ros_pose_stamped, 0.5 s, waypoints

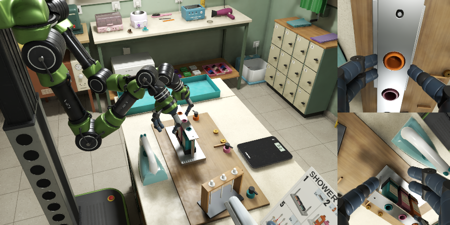R 456 -304 276, 0 0 -100, -75 66 0, 40, tips 0 -29 145, 12 28 147, -12 28 146. L 582 -94 168, -2 -10 -99, 100 1 -2, 38, tips 0 27 144, 12 -28 146, -12 -28 147. Base. Camera 236 -1160 1006, 21 78 -59, 96 -28 -3
right_pose: {position: {x: 0.4557, y: -0.3041, z: 0.2755}, orientation: {x: -0.413, y: 0.911, z: -0.002, w: 0.001}}
right_gripper: {position: 0.0404}
right_thumb: {thumb_x: 0.0000, thumb_y: -0.0295, thumb_z: 0.1455}
right_index: {index_x: 0.0115, index_y: 0.0278, index_z: 0.1468}
right_middle: {middle_x: -0.0115, middle_y: 0.0283, middle_z: 0.1465}
left_pose: {position: {x: 0.5817, y: -0.0940, z: 0.1682}, orientation: {x: 0.702, y: 0.711, z: -0.045, w: 0.028}}
left_gripper: {position: 0.0379}
left_thumb: {thumb_x: 0.0000, thumb_y: 0.0270, thumb_z: 0.1444}
left_index: {index_x: 0.0115, index_y: -0.0280, index_z: 0.1461}
left_middle: {middle_x: -0.0115, middle_y: -0.0281, middle_z: 0.1466}
base: {forward: 0.0000, left: 0.0000, turn_left: 0.000}

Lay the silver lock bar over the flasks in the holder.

right_pose: {position: {x: 0.4558, y: -0.3039, z: 0.2756}, orientation: {x: -0.413, y: 0.911, z: -0.002, w: 0.001}}
right_gripper: {position: 0.0409}
right_thumb: {thumb_x: 0.0000, thumb_y: -0.0292, thumb_z: 0.1454}
right_index: {index_x: 0.0115, index_y: 0.0287, index_z: 0.1470}
right_middle: {middle_x: -0.0115, middle_y: 0.0288, middle_z: 0.1468}
left_pose: {position: {x: 0.5821, y: -0.0937, z: 0.1539}, orientation: {x: 0.701, y: 0.711, z: -0.045, w: 0.029}}
left_gripper: {position: 0.0230}
left_thumb: {thumb_x: 0.0000, thumb_y: 0.0052, thumb_z: 0.1366}
left_index: {index_x: 0.0115, index_y: -0.0091, index_z: 0.1412}
left_middle: {middle_x: -0.0115, middle_y: -0.0082, middle_z: 0.1406}
base: {forward: 0.0000, left: 0.0002, turn_left: 0.000}
